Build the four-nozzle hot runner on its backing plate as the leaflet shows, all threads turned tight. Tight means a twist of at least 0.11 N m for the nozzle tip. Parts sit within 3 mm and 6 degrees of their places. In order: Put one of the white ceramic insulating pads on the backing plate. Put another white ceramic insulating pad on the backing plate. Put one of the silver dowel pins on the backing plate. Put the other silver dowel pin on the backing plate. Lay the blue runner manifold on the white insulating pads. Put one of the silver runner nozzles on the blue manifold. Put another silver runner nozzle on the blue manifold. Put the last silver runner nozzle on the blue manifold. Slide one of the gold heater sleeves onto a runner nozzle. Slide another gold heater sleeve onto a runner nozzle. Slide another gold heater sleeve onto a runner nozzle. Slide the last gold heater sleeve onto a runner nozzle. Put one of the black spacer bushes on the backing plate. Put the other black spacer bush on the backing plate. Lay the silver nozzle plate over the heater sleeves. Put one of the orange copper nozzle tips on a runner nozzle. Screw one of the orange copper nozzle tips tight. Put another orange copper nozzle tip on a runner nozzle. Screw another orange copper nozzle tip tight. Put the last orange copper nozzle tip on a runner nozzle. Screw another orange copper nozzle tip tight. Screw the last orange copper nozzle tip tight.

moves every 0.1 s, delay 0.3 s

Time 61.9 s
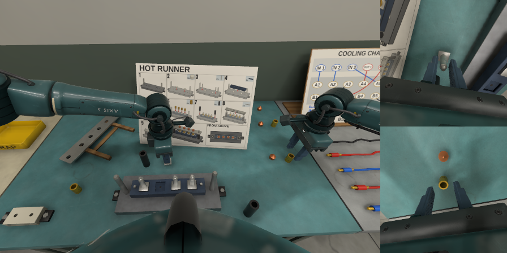C546 R588616330500600499496501600040e626549267 L478620327500600499515499401015e411540304

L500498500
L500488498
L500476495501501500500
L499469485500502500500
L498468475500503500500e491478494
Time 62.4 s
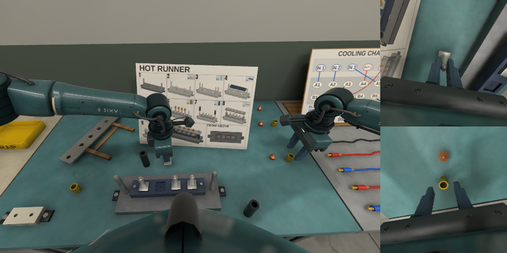C546 R588616330500600499496501600040e626549267 L478619327500600499515499401014e411539304

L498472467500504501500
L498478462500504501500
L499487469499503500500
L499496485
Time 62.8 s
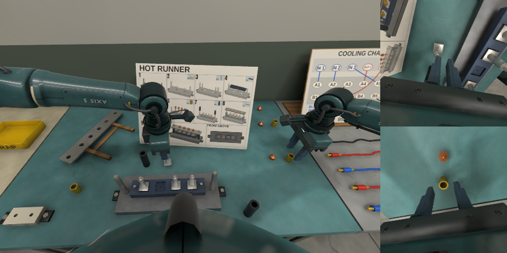C546 R588616330500600499496501600040e626550267 L477606319500600500511500401003e407530302

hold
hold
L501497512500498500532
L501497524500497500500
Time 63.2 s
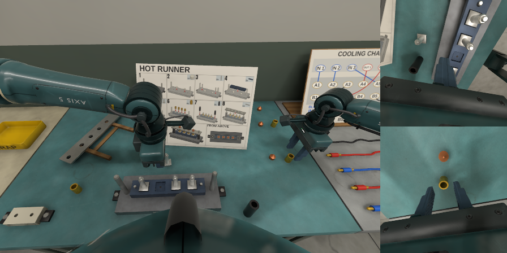C546 R588616330500600499496501600040e626550267 L477602309500600500508500400000e405528301

L502506533500496500500
L502517535500495500500
L501521528500495500500
L501519518501496500500
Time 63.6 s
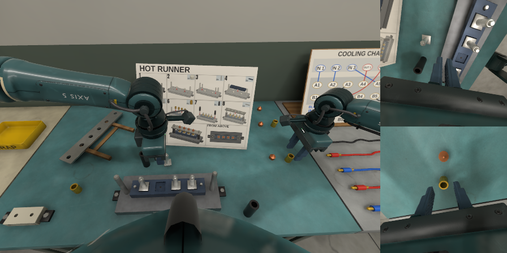C546 R588616330500600499496501600040e626550267 L477601316500600500511500401017e407529302

L500511508
hold
hold
hold
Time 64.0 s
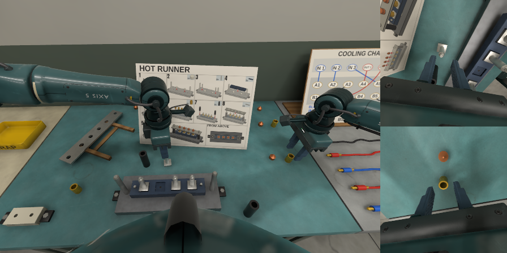C546 R588616330500600499496501600040e626550267 L478609326500600500517500402032e410534303

L501512501
L501524501
L500526500
L500521500
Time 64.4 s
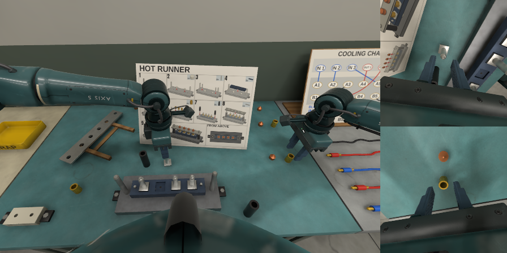C546 R588616330500600499496501600040e626550267 L478611327500600500517500402032e410535304

L500511500
hold
L500500500
L500500500500500500468
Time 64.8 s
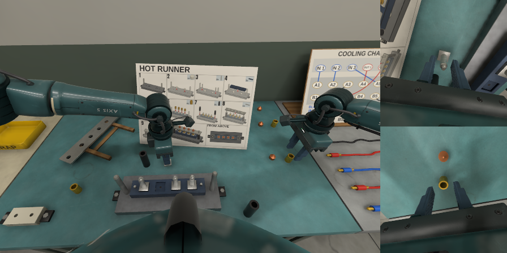C546 R588616330500600499496501600040e626550267 L478620327500600500517500402032e411540304

hold
hold
hold
hold
hold
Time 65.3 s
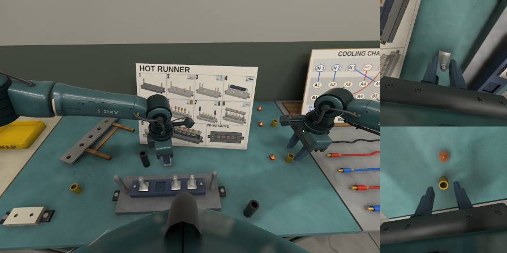C546 R588616330500600499496501600040e626550267 L478620327500600500517500402015e411540304

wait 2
L500484496500501500500
L500468490500502500500e492478496
L499461477500504500500
L498465463499505500500
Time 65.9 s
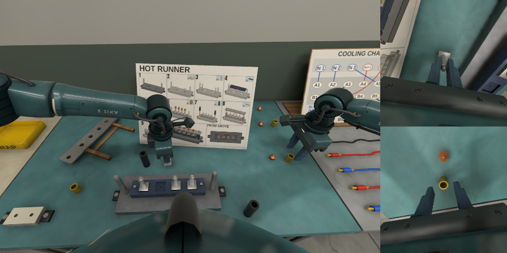C546 R588616330500600499496501600040e626550267 L478620327500600500517500401013e411539304

L497472454499506500500
L497481452499506500500
L498496460499504500500
L499508473500503500500
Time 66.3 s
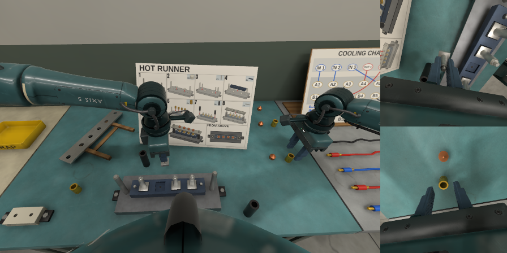C546 R588616330500600499496501600040e626549267 L477604315500600500511500401013e405529301

L500509486
hold
hold
hold
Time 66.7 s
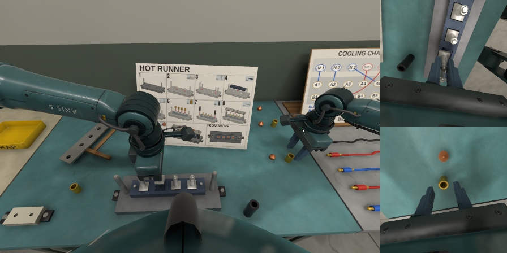C546 R588616330500600499496501600040e626549267 L477603300500600500505500400013e404529300

R500510500 L500504500
R500519500 L500507500
R500520499 L500509501
R500515500 L500509501
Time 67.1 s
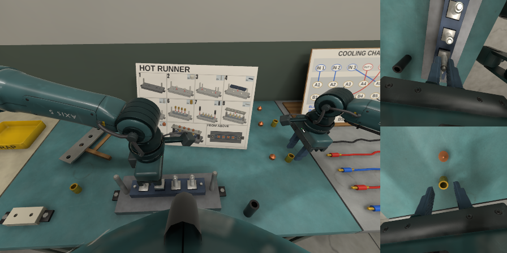C546 R588618330500600499496501600040e626550267 L477604299500600500505500400013e404530300

R500508500 L500506500
hold
hold
R500500500500500500460
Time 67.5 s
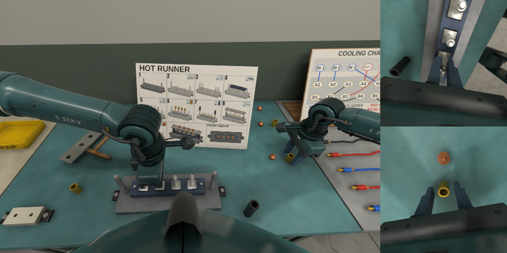C546 R588624330500600499496501600040e625552268 L477607300500600500505500400013e404531301

hold
hold
hold
hold
hold
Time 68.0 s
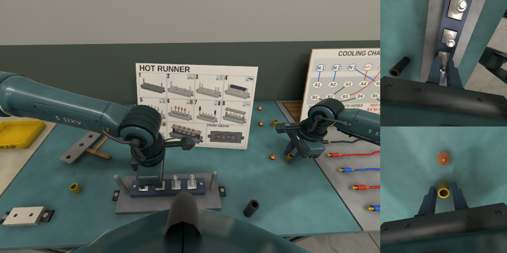C546 R588624330500600499496501600022e625552268 L477607300500600500505500400013e404532301

hold
hold
L500501499499500500510
hold
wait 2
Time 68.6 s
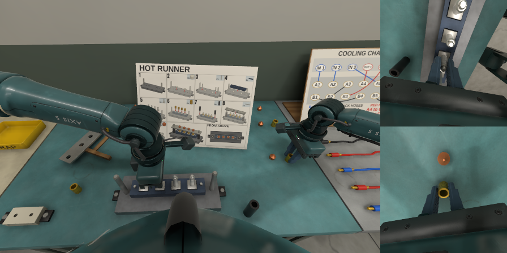C546 R588624330500600499496501600020e625552268 L477607300500600500505500400013e404532301

R496493499 L500492500
R489482496 L500478501e498484497
R478474493 L494467501501500500517
R465474488 L483463501
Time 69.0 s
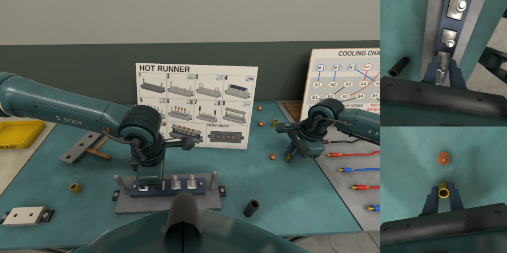C546 R587623330500600499496501600020e625552268 L477606299500600499505499400023e404531301

R456477485 L469470501
R453479485 L457483502
R453481485 L451493502
R453482484 L450499502
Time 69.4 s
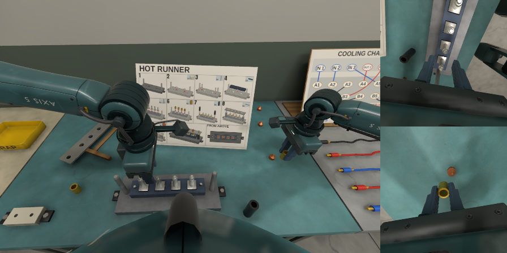C546 R574613325500600499496501600020e624551271 L469592300500600500505500400040e396524294

R453481484e483499527 L450502501e463509456
R453481484 L449503502e468510454
R453481484 L449503502e472512453
R453481484 L449503502
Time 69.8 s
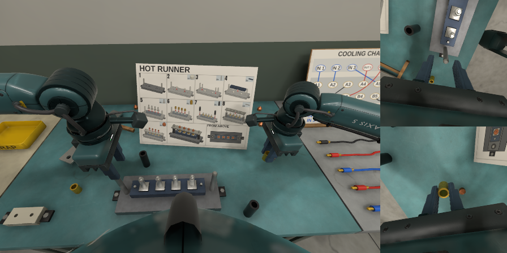C546 R553604319501600499496501600020e618551281 L448591301501600500505500400040e377527276

R453482484 L450505502
R453482485500501500500 L451511502499501501500
R453481485 L456520502
R453481485e457490528 L465531502
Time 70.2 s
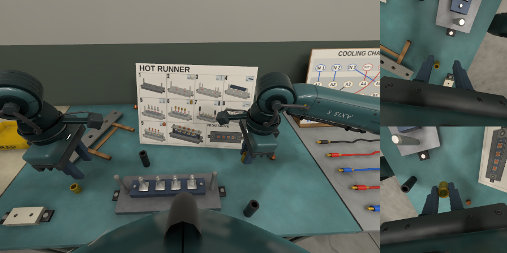C546 R533596312501600500496501600020e605551295 L426592302501600500505500400040e367533255

R453486484e455482525 L476539501
R453493483e454483521 L487542500
R460504486e460495514 L495536500
R475516492 L499525501
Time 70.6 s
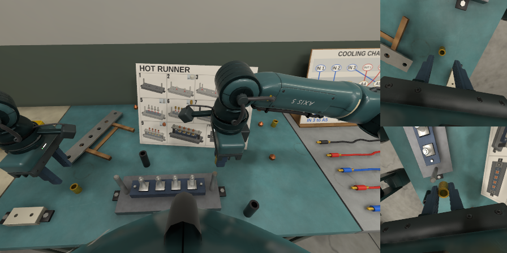C546 R513589305502600500497500600020e586546308 L410605302500600499504499400040e364538245

R489519496 L500515501
R496510499
R499502500
hold
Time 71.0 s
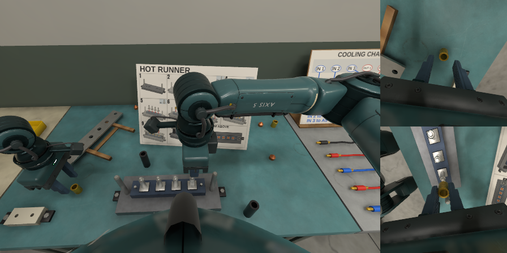C546 R501594301502600500497500600020e573547311 L409618302500600499504499400040e365540247

hold
R501502500
R501505500500499501500
R500507500
R500509500500500500500
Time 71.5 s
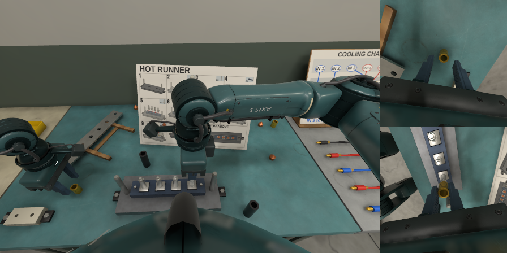C546 R500595301502600500497500600020e573548311 L409618302500600499504499400040e364540247

R500512500
R500514500
R500518501
R500522500
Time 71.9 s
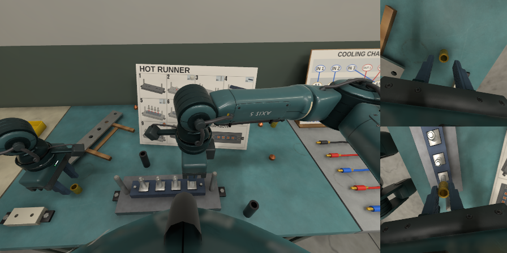C546 R501598301501600500496500600020e574550311 L409618302500600499504499400040e364540247

R500521500
R500517500
R500509500
hold
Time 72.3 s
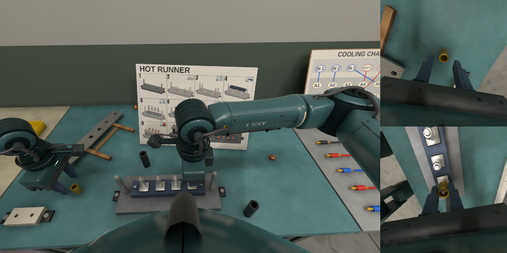C546 R501607301501600500496500600020e574555310 L409618302500600499504499400040e365540247

hold
R500501500500500500510
hold
hold
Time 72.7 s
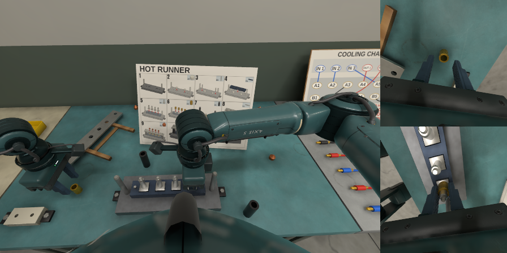C546 R501610301501600500496500600020e574556310 L409618302500600499504499400040e365540247

hold
R500491500
R500475500
R505463504500500500509
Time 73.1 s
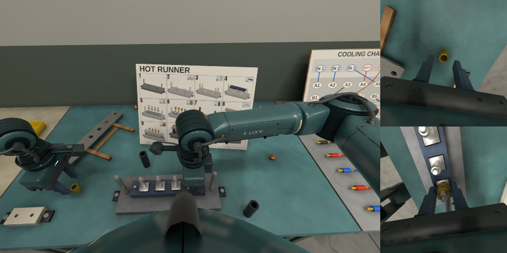C546 R501610301501600500496500600030e574556310 L409618302500600499504499400040e365540247

R513459509
R525466517
R536481525
R543494530
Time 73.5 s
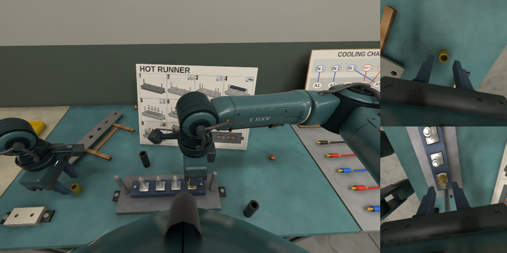C546 R503596303501600500496500600039e577549310 L409618302500600499504499400040e365540247

R546501532
R546505532
R545506531
R545505531
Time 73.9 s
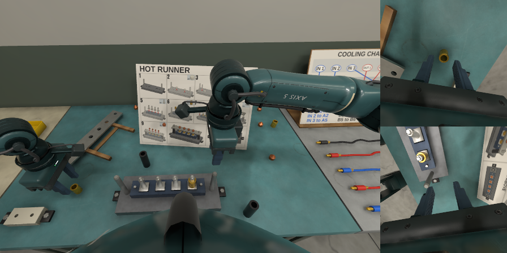C546 R520592315500600499496501600039e594546303 L409618302500600499504499400040e364540247

R545505531
R545505531
R545505531501500499500
R545504531
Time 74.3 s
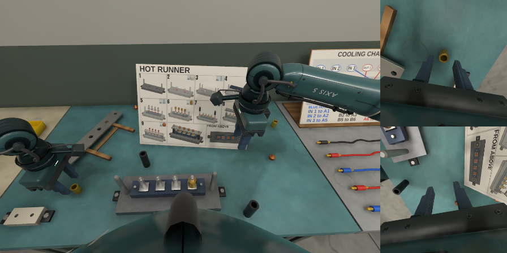C546 R540594328500600499496501600039e606546294 L409618302500600499504499400040e364540247

R545504531
R545505531
R545505531
R544505532
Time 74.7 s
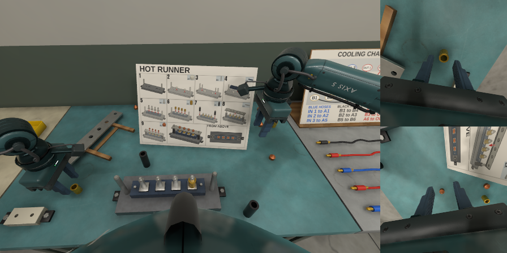C546 R560596342500600500496500600039e612546289 L409618302500600499504499400040e364540247

R542505533
R538505537500500500500
R533505542
R525513541
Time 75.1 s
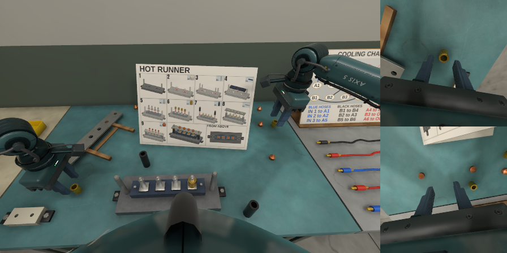C546 R579598356500600500496500600039e612546289 L409618302500600499504499400040e364540247

R516529535
R507539524
R502539512
R500529504
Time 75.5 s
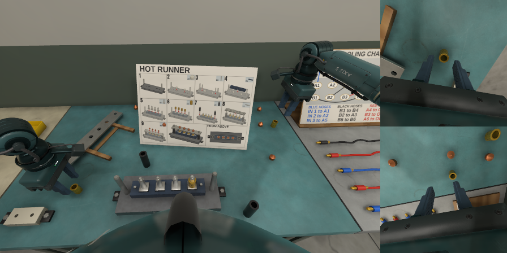C546 R591604372499600499497501600039e602548298 L409618302500600499504499400040e365540247

R499513501
hold
R499500500
hold
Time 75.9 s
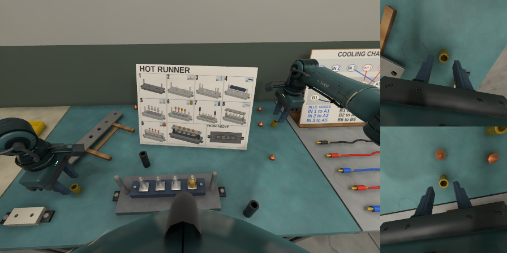C546 R591616375499600500496500600039e596553301 L409618302500600499504499400040e364540247

R500506500
R499515501
R499519501
R500517500
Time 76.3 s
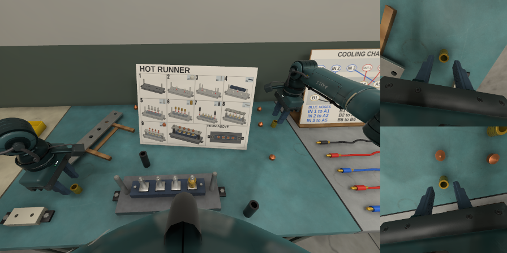C546 R591617375499600500497500600039e596554301 L409618302500600499504499400040e364540247

R500511499
R500505500
hold
R500500500
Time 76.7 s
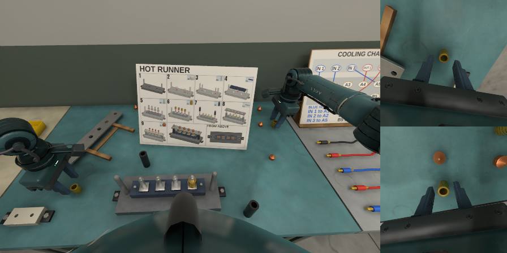C546 R591624375499600500497500600039e594556301 L409618302500600499504499400040e365540247

R500500500500500500460
hold
R500500500
hold
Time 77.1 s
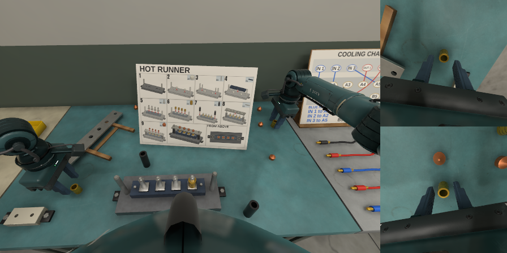C546 R591624376499600500497500600036e594557302 L409618302500600499504499400040e365540247

hold
hold
R500491498
R500476495
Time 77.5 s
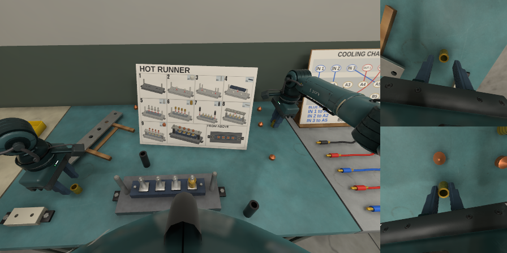C546 R591625376499600500496500600021e594557301 L409618302500600499504499400040e364540247

R499469486
R497473471
R494480459
R486486454
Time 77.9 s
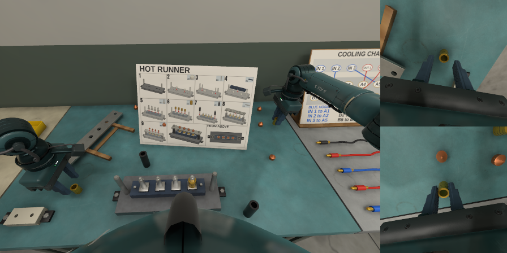C546 R591616373500600500496500600021e600553298 L409618302500600499504499400040e365540247

R476490455e526492473
R466491459
R459491465 L500500500
R455491471
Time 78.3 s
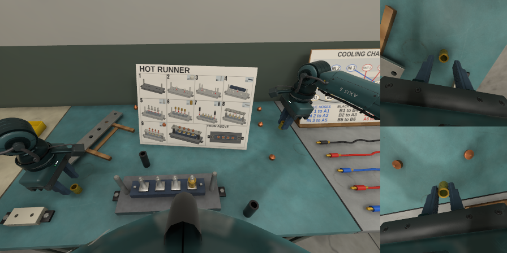C546 R585610354500600501496499600021e615550285 L409617302500600499504499400040e364540247

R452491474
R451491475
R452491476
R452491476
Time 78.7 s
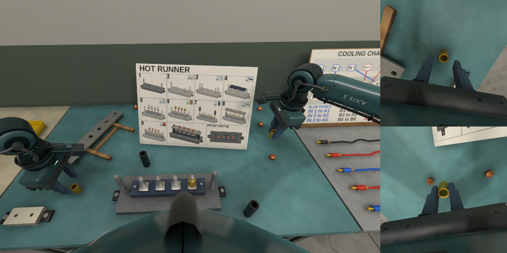C546 R566606341500600500496500600021e616549284 L409617302500600499504499400040e364540247

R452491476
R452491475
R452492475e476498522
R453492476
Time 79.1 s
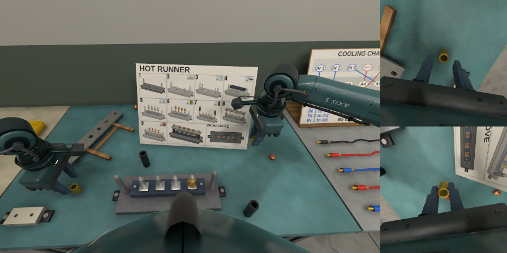C546 R546602330501600500496500600020e610549291 L409617302500600499504499400040e364540247

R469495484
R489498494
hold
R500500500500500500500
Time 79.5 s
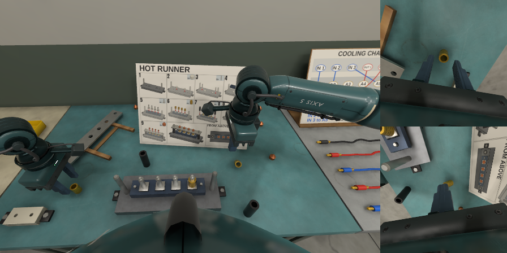C546 R528598321501600500496500600000e599549300 L409617302500600499504499400040e365540247

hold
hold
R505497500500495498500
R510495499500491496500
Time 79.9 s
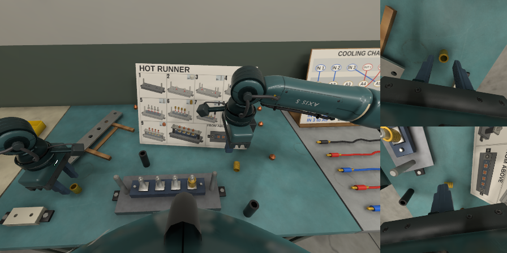C546 R527598320501600500496500600000e599549300 L409617302500600499504499400040e365540247

R512499499501487494500
R512504499501484493540
R511506500502484492500
R511507500502484492500
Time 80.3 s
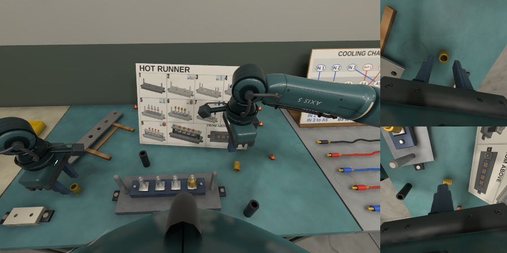C546 R531597320506600501484500599000e599548300 L409617302500600499504499400040e364540247

R510508500502483493500
R509509500503483493500
R508509501504484493500
R507510501504484494500
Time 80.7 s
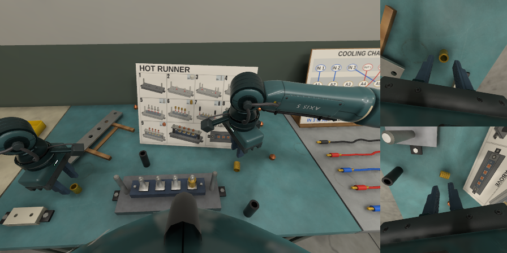C546 R535600320517598506460501592028e599547300 L409617302500600499504499400040e364540247

R506510501504484494500
R505511501504484494500
R504511502505483494500
R503510502505483495500
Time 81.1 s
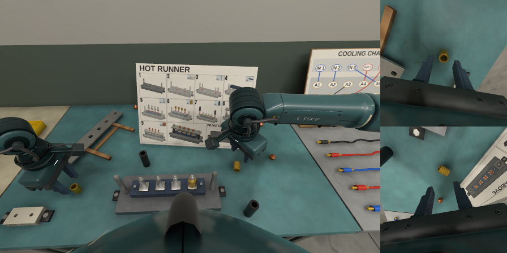C546 R539605320523596517439501579040e600548299 L409617302500600499504499400040e364540247

R502510502505484496500
R502511502506484496500
R501511502507484496500
R500510501507483496500
